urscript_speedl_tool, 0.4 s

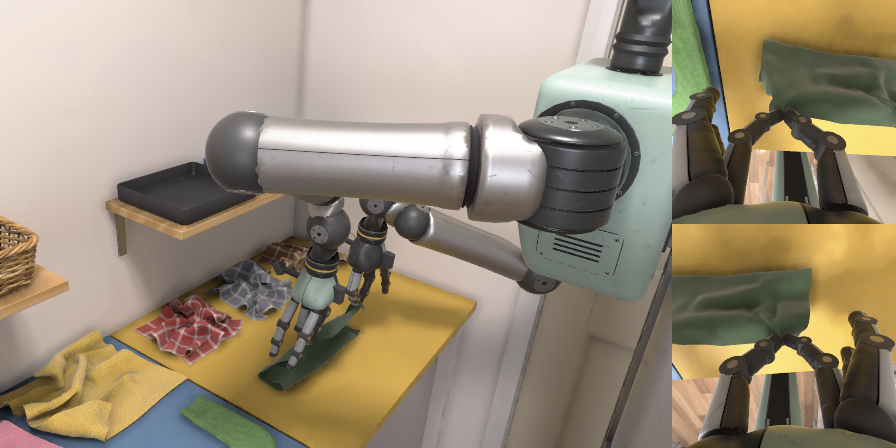R 99 630 1039, -7 100 5, 55 0 84, 0, tips 0 -10 146, 23 78 145, 0 6 148, -23 78 145. L 1 630 893, -8 100 5, 54 0 84, 0, tips 0 8 146, 23 -77 145, 0 -7 148, -23 -87 141. Base. Camera 1549, 3 41 91, 100 -8 0

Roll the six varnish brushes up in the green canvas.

speedl(in_tool([-0.055, -0.004, 0.082, 0.00, 0.00, 0.00]), a=5) # right
rq_move(255) # right
set_thumb([0.000, 0.000, 0.000]) # right
set_index([0.000, 0.000, 0.000]) # right
set_middle([0.000, 0.000, 0.000]) # right
set_ring([0.000, 0.000, 0.000]) # right
speedl(in_tool([-0.057, -0.004, 0.081, 0.00, 0.00, 0.00]), a=5) # left
rq_move(255) # left
set_thumb([0.000, 0.000, 0.000]) # left
set_index([0.000, 0.000, 0.000]) # left
set_middle([0.000, 0.000, 0.000]) # left
set_ring([0.000, 0.000, 0.000]) # left
set_base([0.000, 0.000, 0.000])
